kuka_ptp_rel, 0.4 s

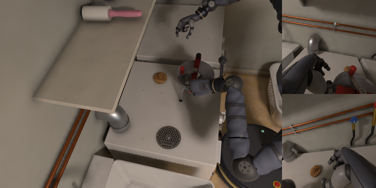R joints 33 92 -48 101 133 -21 15, 537 -411 1055, 28 74 -61, 94 -35 0, 27, tips 15 18 124, 15 75 125, 7 43 74, -10 40 66, -21 39 59. L joints 62 24 -72 123 20 -80 116, 504 -66 1064, 22 -67 -71, -96 -26 -6, 25, tips 15 -19 124, 15 -74 126, 7 -44 74, -10 -41 64, -22 -40 58. Torso joints 737. Base. Camera 591 599 1915, 15 -57 -81, -99 -7 -13

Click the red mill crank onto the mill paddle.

R: PTP_REL {A1 -0.03, A2 -0.09, A3 -0.07, A4 -0.09, A5 0.10, A6 0.05, A7 -0.19}
R: GRIP(26.7)
L: PTP_REL {A1 -4.87, A2 13.97, A3 4.66, A4 3.52, A5 1.39, A6 10.25, A7 1.88}
L: GRIP(24.2)
L: SET_thumb({thumb_x -0.1, thumb_y -1.2, thumb_z 0.1})
L: SET_ring({ring_x -0.2, ring_y 0.7, ring_z 1.0})
L: SET_little({little_x 1.0, little_y 0.4, little_z 1.5})
SET_torso({t1 0.9})
